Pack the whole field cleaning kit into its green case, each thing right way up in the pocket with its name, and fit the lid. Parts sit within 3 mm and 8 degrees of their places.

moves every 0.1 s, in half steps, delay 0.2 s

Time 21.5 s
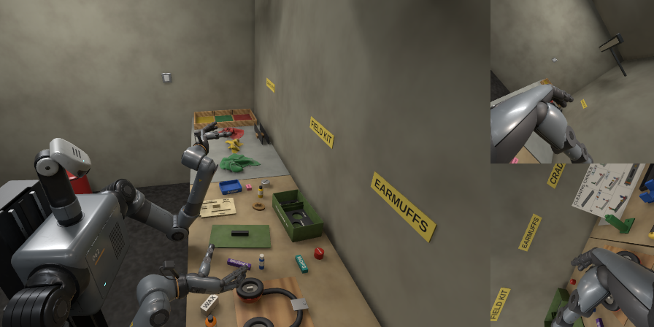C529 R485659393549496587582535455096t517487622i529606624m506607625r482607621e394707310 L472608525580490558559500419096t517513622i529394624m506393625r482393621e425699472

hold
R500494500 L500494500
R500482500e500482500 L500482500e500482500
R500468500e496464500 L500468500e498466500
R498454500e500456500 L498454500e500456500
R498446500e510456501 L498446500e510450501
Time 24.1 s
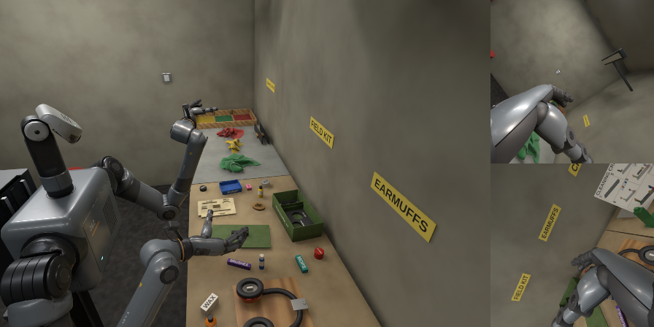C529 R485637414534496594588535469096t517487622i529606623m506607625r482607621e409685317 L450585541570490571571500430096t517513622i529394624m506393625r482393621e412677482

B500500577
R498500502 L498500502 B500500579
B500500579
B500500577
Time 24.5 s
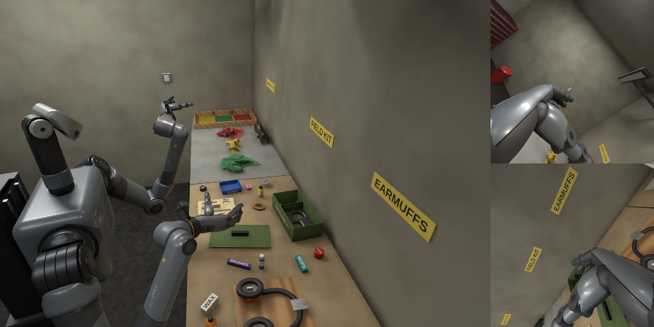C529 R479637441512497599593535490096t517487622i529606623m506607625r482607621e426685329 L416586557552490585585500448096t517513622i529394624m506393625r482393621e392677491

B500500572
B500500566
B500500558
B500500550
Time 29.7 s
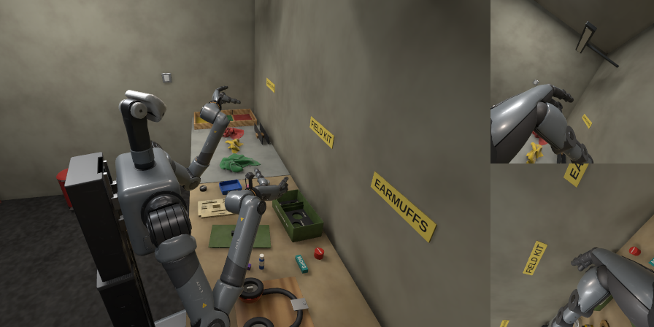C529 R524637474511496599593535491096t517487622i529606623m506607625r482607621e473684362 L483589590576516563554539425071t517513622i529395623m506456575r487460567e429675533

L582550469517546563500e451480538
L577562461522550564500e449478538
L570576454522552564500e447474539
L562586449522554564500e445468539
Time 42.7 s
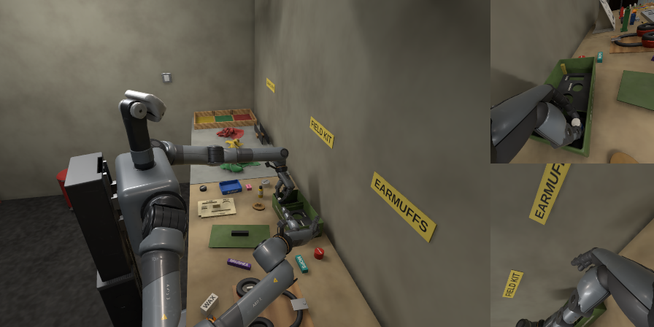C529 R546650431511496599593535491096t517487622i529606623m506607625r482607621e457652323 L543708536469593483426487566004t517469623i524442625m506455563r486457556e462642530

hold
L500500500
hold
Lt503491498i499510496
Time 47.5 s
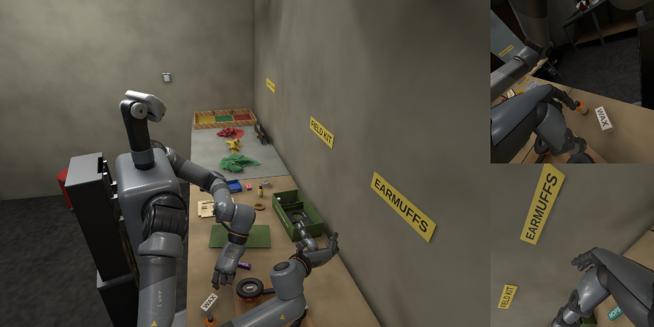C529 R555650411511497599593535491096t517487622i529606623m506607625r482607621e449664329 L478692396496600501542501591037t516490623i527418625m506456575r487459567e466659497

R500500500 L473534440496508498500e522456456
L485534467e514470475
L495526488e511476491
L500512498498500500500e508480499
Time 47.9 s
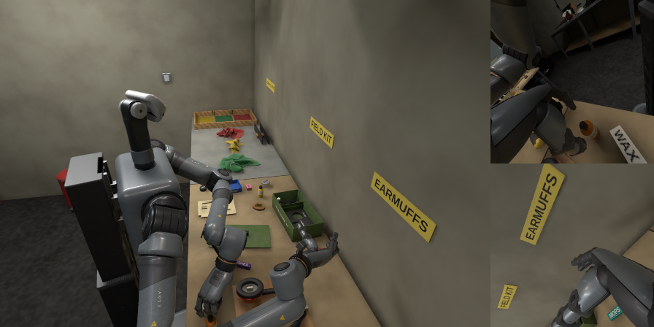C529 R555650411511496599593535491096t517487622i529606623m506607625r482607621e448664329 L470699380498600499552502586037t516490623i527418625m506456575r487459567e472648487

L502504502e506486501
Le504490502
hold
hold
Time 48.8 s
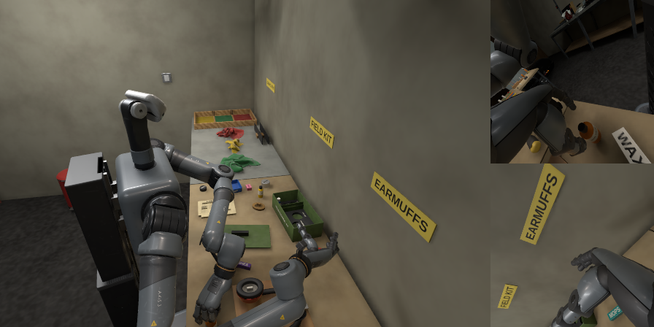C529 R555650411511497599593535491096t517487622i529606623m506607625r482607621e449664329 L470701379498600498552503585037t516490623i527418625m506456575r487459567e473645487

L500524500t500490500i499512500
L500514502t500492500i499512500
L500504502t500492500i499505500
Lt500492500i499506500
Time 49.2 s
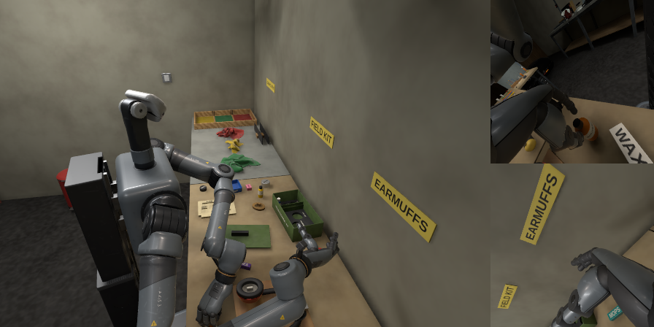C529 R555650411511497599593535491096t517487622i529606623m506607625r482607621e448664329 L470708379498600498552503585019t517478623i526430625m506456575r487459567e474644486

Lt501498499i500505498
Lt501500500i500503500
Lt501500500i500501500
Lt500491498i499506498m500500499r500500499
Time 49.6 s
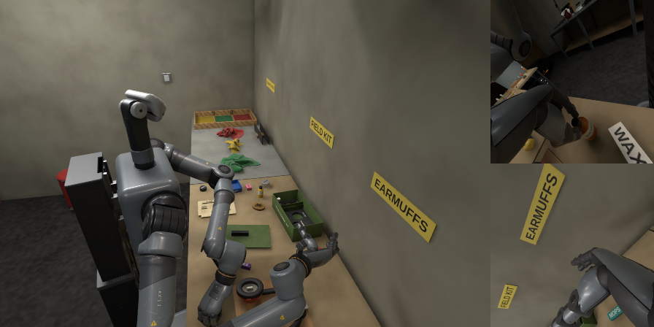C529 R555650411511497599593535491096t517487622i529606623m506607625r482607621e448664329 L470708379498600498552503585007t517471623i525439624m506456575r487459567e473644486

Lt501485496i499514495m500500497r500500497
Lt502482495i499517493
Lt503484495m500500497r500500497
L500496500t504484495m500500497r500500497
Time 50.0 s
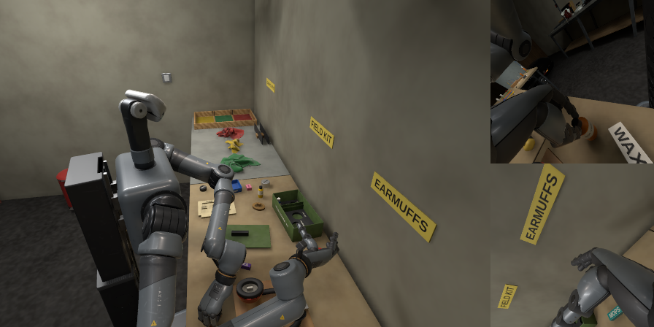C529 R555650411511497599593535491096t517487622i529606623m506607625r482607621e448664329 L470708379498600498552503585004t516469623i525441624m506456574r487459565e473644486

L500476500500498500500m500500497e508478503
L502450506500496500500m500500497r500500497e513466513
L512430525500488500500m500500497r500500497e515460535
L524420546500480500500
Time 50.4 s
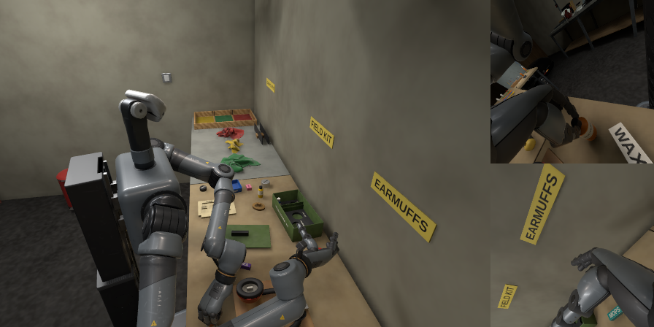C529 R555650411511497599593535491096t517487622i529606623m506607625r482607621e448664329 L470706379498600498551503586003t515468623i525441624m506456570r487459562e474642486

L536424567500474500500i499516493m500500497r500499497
L545436582500470500500
L550448590500468500500
L550456594500468502500t505484495m500499498r500499499
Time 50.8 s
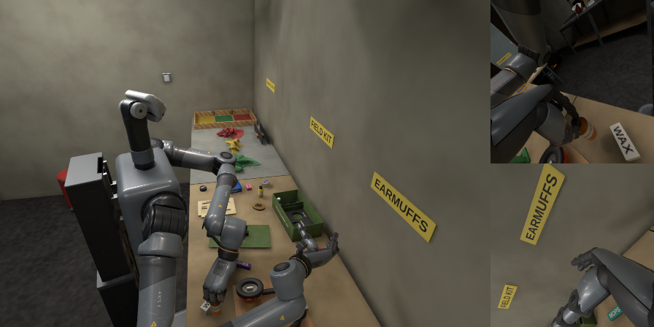C529 R555650411511496599593535491096t517487622i529606623m506607625r482607621e448664329 L475690388499600498539502592003t515468623i525441624m506456566r487459558e476634498

L552464596500468502500
L554470598500468500500
L555474600502468500500
L555478600502468500500e456476574
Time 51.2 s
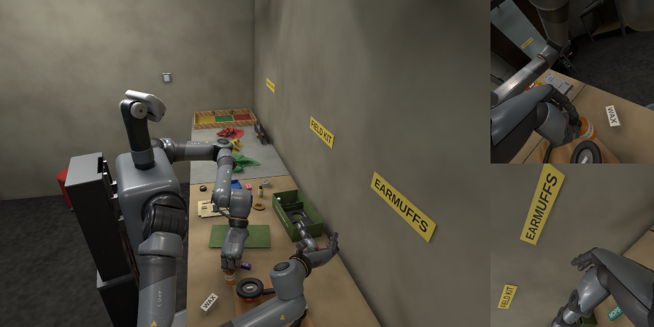C529 R555650411511497599593535491096t517487622i529606623m506607625r482607621e449664329 L487680409499600497516503599003t516468623i525441624m506455564r486458557e471629520

L554482598500468500500
L555482600500468500500
L555486602502468500500
L555488602502468500500
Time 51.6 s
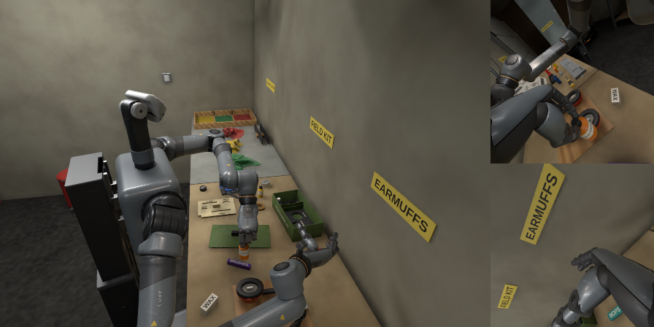C529 R555650411511497599593535491096t517487622i529606623m506607625r482607621e449664329 L499675430500600497491503600003t516468623i525441624m506455563r486458556e461625537

L555490600500468500500
L557492600500468500500e455486536
L557494602502468500500e462484527
L557496602502468500500e466488523
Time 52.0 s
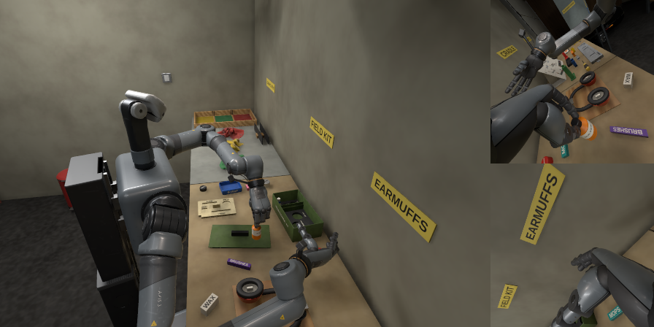C529 R555650411511497599593535491096t517487622i529606623m506607625r482607621e449664329 L511673452501600497467503594003t516468623i525441624m506455563r486458556e450623548

L555498602500468500500e469492519
L555498602500468500500e471496516
L557500602500466500500t506484495e479496512
L557504602500466500500e483494509
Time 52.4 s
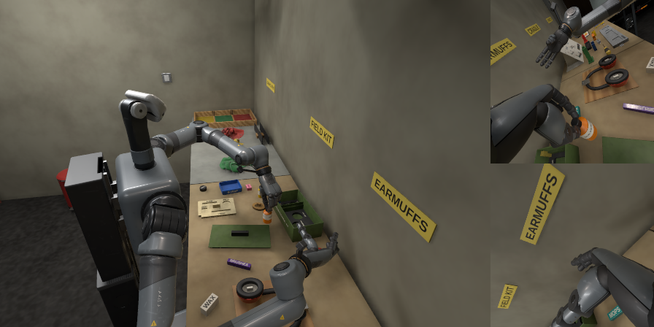C529 R555650411511497599593535491096t517487622i529606623m506607625r482607621e448664329 L523672474501600498446503584003t516468623i525441624m506455563r486458556e442621554

L557506602502468498500
L555506600502468498500
L555510600500468500500
L555514600500468500500
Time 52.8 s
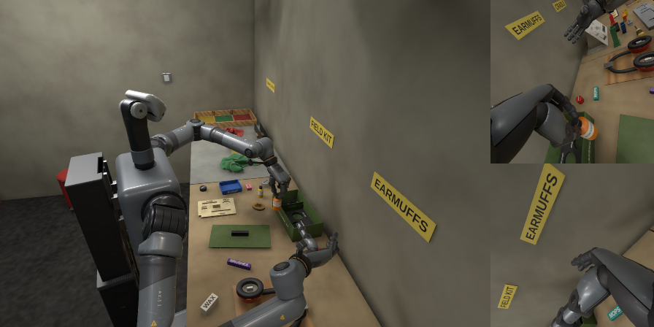C529 R555650411511497599593535491096t517487622i529606623m506607625r482607621e449664329 L537673500502600498425503566004t517469623i525441624m506455563r486458556e438620556

L555518600502468500500
L554522598502468498500
L554526598502468498500e525510486
L552534592502470500500e529508482
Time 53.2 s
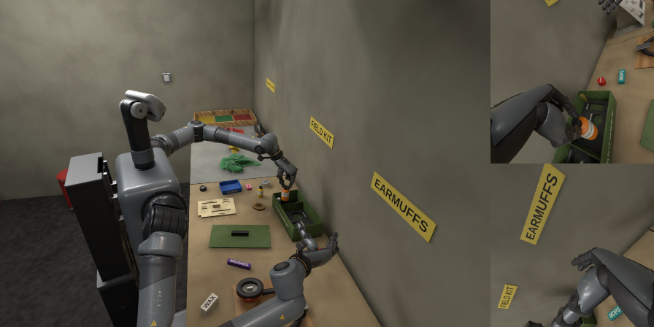C529 R555650411511497599593535491096t517487622i529606623m506607625r482607621e449664329 L547676519502600498412502548004t517469623i525441624m506455563r486458556e440622555

L545546579502480498500
L535558559502490498500
L521564530
L507568509500498500500
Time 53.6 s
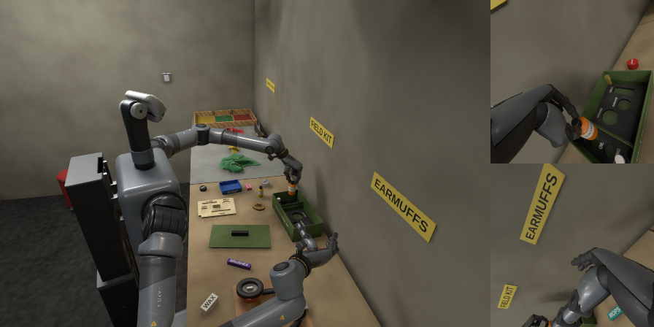C529 R555650411511497599593535491096t517487622i529606623m506607625r482607621e449664329 L558684539502600499404502529004t517469623i525441624m506455563r486458556e446625551

L500556500
L500538498
L500522496
hold
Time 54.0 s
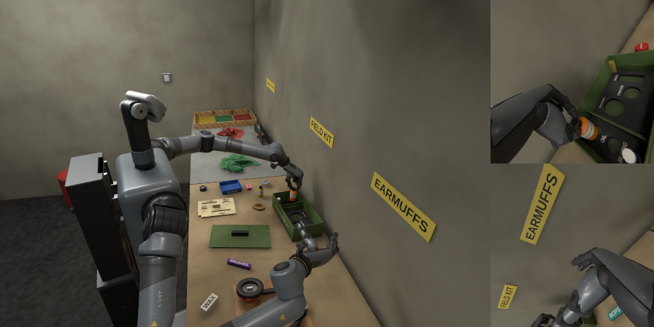C529 R555650411511497599593535491096t517487622i529606623m506607625r482607621e449664329 L561698543502600499404502527004t517469623i525441624m506455563r486458556e450633547

L500500500
hold
hold
hold
hold
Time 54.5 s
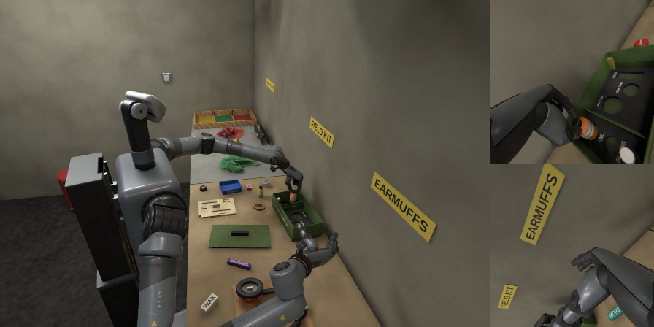C529 R555650411511497599593535491096t517487622i529606623m506607625r482607621e449664329 L561700543502600499404502527004t517469623i525441624m506455563r486458556e450634547

L500500500
L502504500
L502508498
L504510498
L504510498
L502510498
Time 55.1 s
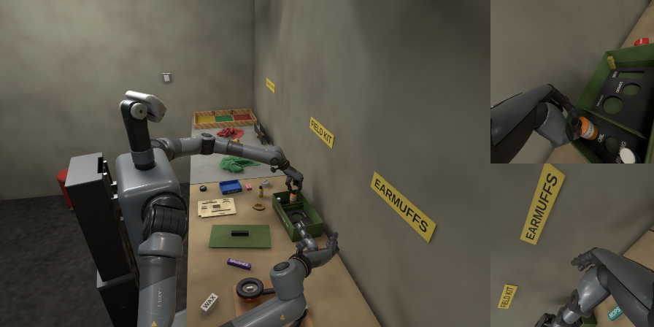C529 R555650411511497599593535491096t517487622i529606623m506607625r482607621e449664329 L561702543502600499404502527004t517469623i525441624m506455563r486458556e451635546

L500510500
L500510500
L500510500
L500510498
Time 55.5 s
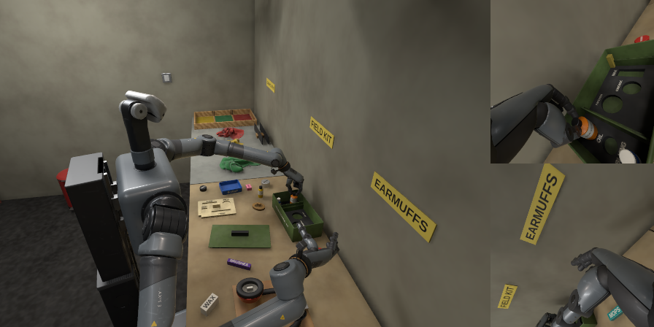C529 R555650411511497599593535491096t517487622i529606623m506607625r482607621e449664329 L562704542502600499404502527004t517469623i525441624m506455563r486458556e451636545

L500510500
L500508500
L500508500
L500510500
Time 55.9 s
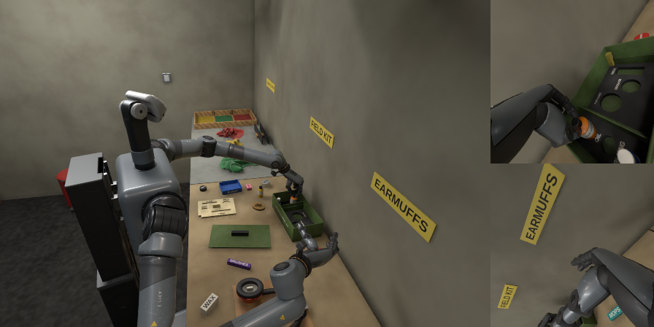C529 R555650411511497599593535491096t517487622i529606623m506607625r482607621e449664329 L562706542502600499404502527004t517469623i525441624m506455563r486458556e452637544

L500508500
L500502500
hold
hold
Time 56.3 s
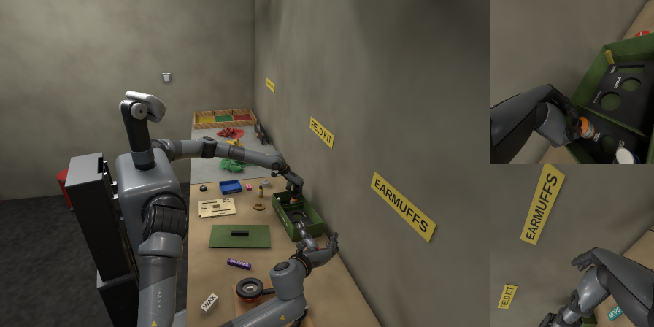C529 R555650411511497599593535491096t517487622i529606623m506607625r482607621e449664329 L562708542502600499404503527004t517469623i525441624m506455563r486458556e452638544

L500502500t502491498i499508498
Lt500501500i500501500
Li500499500
L498500500t500502500i500499500
Lt500502500i500498500
L500496500t500502500i500498500
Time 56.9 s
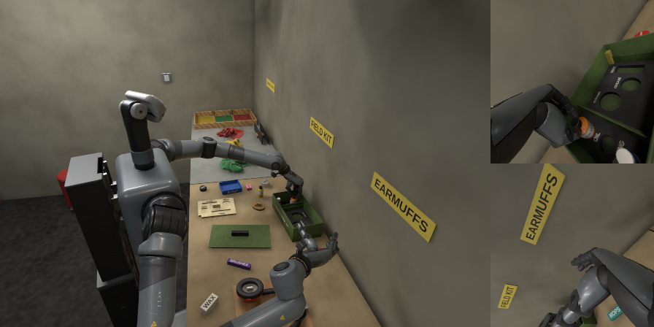C529 R555650411511497599593535491096t517487622i529606623m506607625r482607621e449664329 L562708542503600499404503527006t517470623i525440625m506455563r486458556e452638544

L500486500t500502500i500497500e498484504
L500474500e497482506
L500470500i500497500m500501505r500501504e495486506
L498472500t500501500m500502507r500502506e495486508
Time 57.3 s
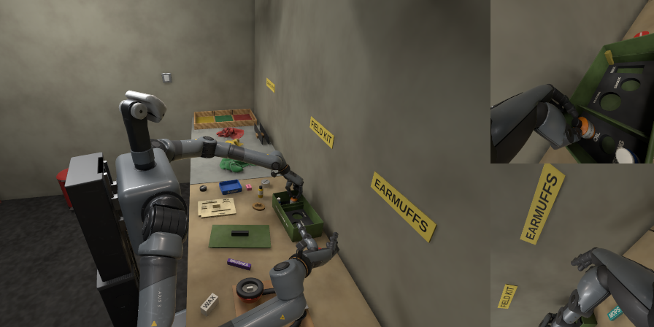C529 R555650411511497599593535491096t517487622i529606623m506607625r482607621e449664329 L562707542502600499404503527010t517472623i525437625m506455563r486458556e452637544

L500482500i500498500m500502507r500502508
Lm500500506
Lm500499505r500500504
hold
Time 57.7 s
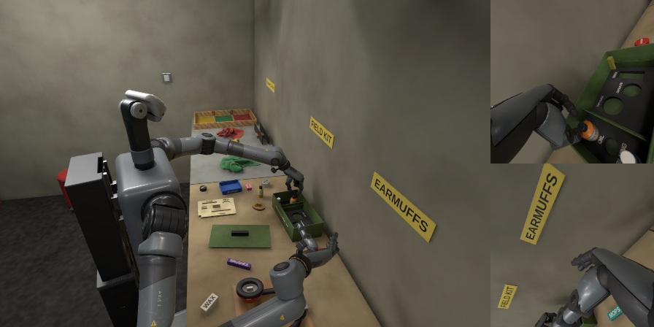C529 R555650411511497599593535491096t517487622i529606623m506607625r482607621e449664329 L562701542503600499404503527011t517473623i525434625m506457570r487460562e451634546

L498496500t500504500i500497500
L498480500t500509500i501491500r500500501
L494462504t500514500i501486500
L473454516498500500500t500513500i501487500
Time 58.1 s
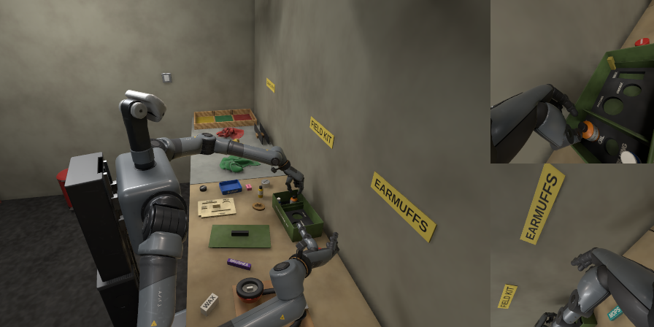C529 R555650411511497599593535491096t517487622i529606623m506607625r482607621e449664329 L562701542502600499404502527014t517475623i525432625m506456575r487460566e451633546

L449458532494500502500
L426470546490500505500
L412484556491500507500
L407496560491502507500e423486537
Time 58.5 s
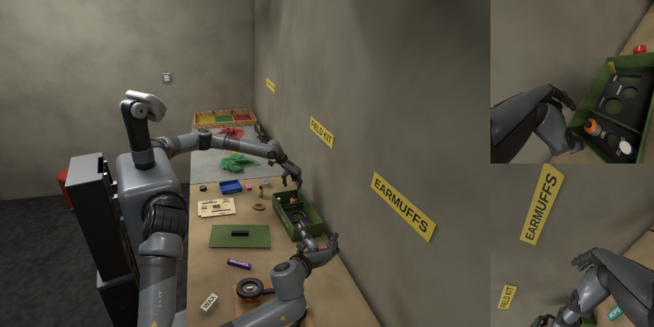C529 R555650411511496599593535491096t517487622i529606623m506607625r482607621e448664329 L554692547502600497404502527035t516489623i527418625m506456575r487460567e441629554

L409504560488502505500e428486530
L409516558488500505500
L414526555491500507500
L430538546493500507500
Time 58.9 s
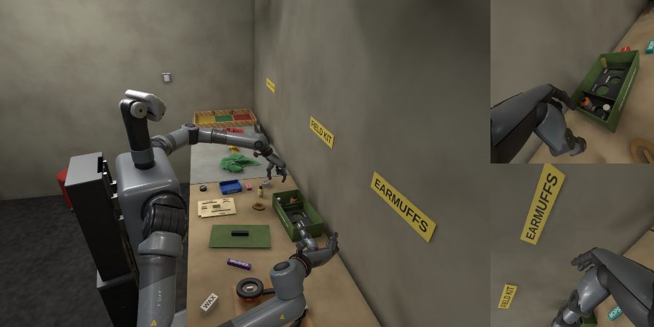C529 R555650411511496599593535491096t517487622i529606623m506607625r482607621e448664329 L537691558498600491404501528036t516490623i527418625m506456575r487460567e428627560

L449544534492500505500
L471540518
L489532509
L498520502
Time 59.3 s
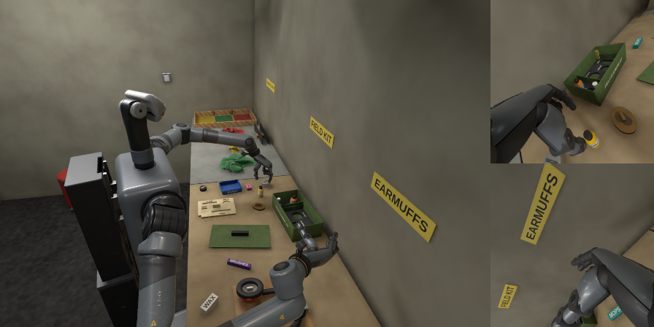C529 R555650411511497599593535491096t517487622i529606623m506607625r482607621e449664329 L520699568494599484404499527036t516490623i527418625m506456575r487460567e418629562

L500508500
hold
hold
hold
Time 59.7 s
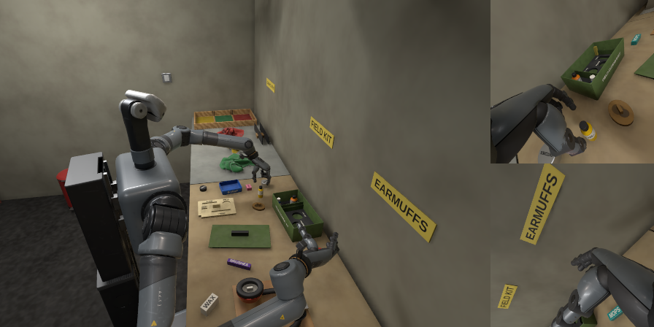C529 R555650411511497599593535491096t517487622i529606623m506607625r482607621e448664329 L520703569494599484404499527036t516490623i527418625m506456575r487460567e418630562

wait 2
L498514496t500493500i499506500
L495528492498500502500t500487500i499511500
L495532490t500487500i499512500
L498524494t500490500i499512500
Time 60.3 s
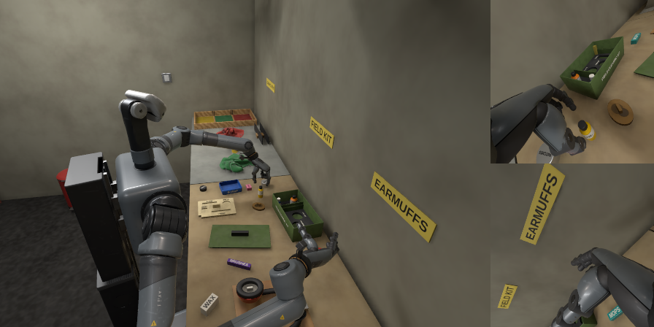C529 R555650411511497599593535491096t517487622i529606623m506607625r482607621e448664329 L519705568494599484404498527032t516487623i526421625m506456575r487460567e418631562

L500512496t500492500i499511500
Lt500492500i499505500
Lt500493500i499505500
Lt501497500
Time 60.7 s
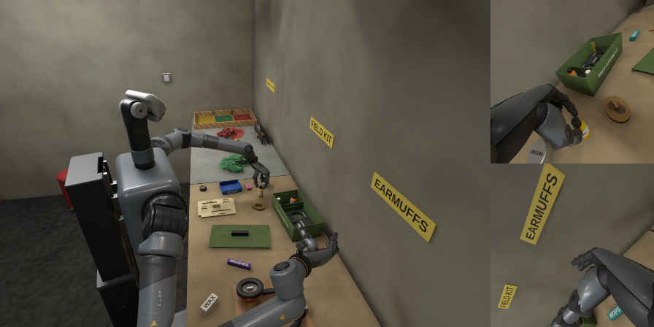C529 R555650411511497599593535491096t517487622i529606623m506607625r482607621e448664329 L519709567493598483404498527010t516473623i525436625m506456575r487460567e419633561

Lt500501500i500501500
Lt501495499i500506498m500500499r500500499
Lt501488497i499512496m500500497r500500497
Lt502482494i499518493
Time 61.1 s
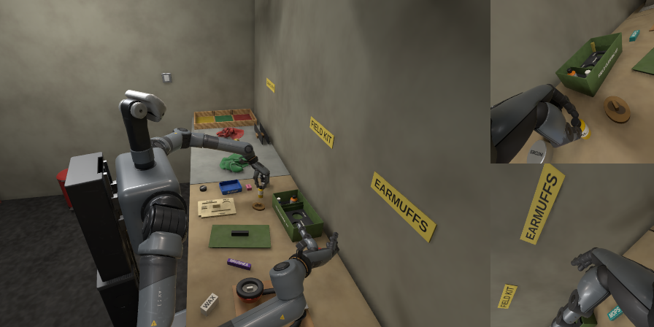C529 R555650411511497599593535491096t517487622i529606623m506607625r482607621e449664329 L519709567493598483404498527006t517470623i525439625m506456575r487460567e419633561

Lm500500497r500500497
Lt503485495i499515494m500500497r500500497
L500496500t503490497i499511496m500500497r500500497
L500478500t504495499i500507498m500500497r500500497e500482504
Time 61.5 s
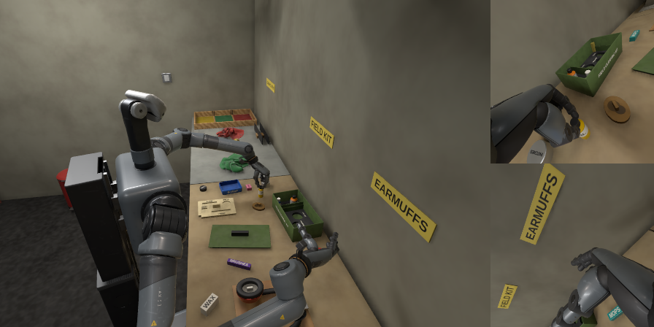C529 R555650411511497599593535491096t517487622i529606623m506607625r482607621e449664329 L519709567493598483404498527002t515467623i525440624m506456571r487460563e419633561

L502452498t504494499m500500497r500500497
L509426491m500500497
L518412480m500500497r500499497
L537410467502502500500
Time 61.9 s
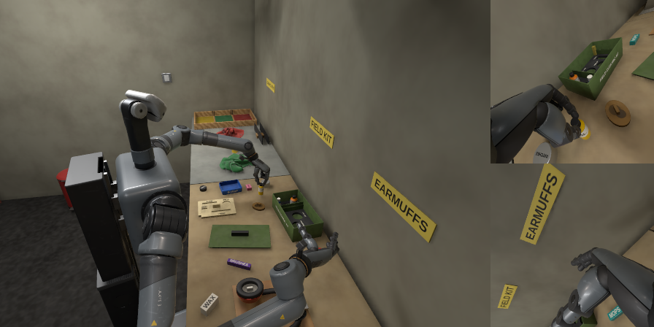C529 R555650411511497599593535491096t517487622i529606623m506607625r482607621e449664329 L519702566493598483404498527004t516469623i525440625m506456567r487460559e418630562

L554420453m500500497
L567440440m500499498r500499499
L574460431e561492483
Re500500500 L578486427e570498476
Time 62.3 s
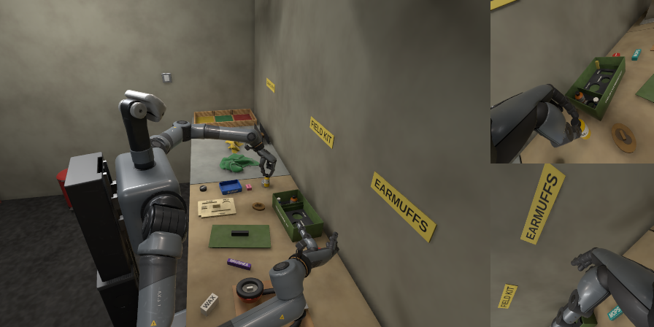C529 R555650411511497599593535491096t517487622i529606623m506607625r482607621e449664329 L528684558493599485404498528004t517469623i525440625m506456564r487459557e421624562

L578508429t501492498r500499500
L563536442t501491497i499509497
L547554460502500500500t502489497i499511496
L522570480t503487496i499513495
